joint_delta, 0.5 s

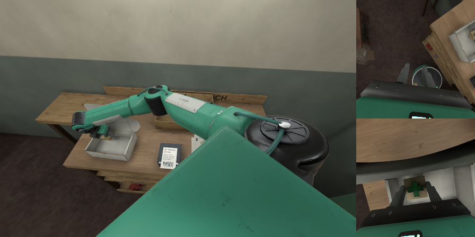R joints 71 4 -95 56 -120 79 -72, 708 -20 79, 18 -22 -96, -76 -65 1, 55. L joints 93 71 -96 125 79 -80 54, 502 335 301, 21 0 -98, -2 -100 0, 34. Torso joints 810. Base. Head -41 50. Camera 113 -48 746, 48 -42 -77, -66 -75 0

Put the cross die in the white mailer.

R461478481436480441483516 L500500500500500500501500 E501500
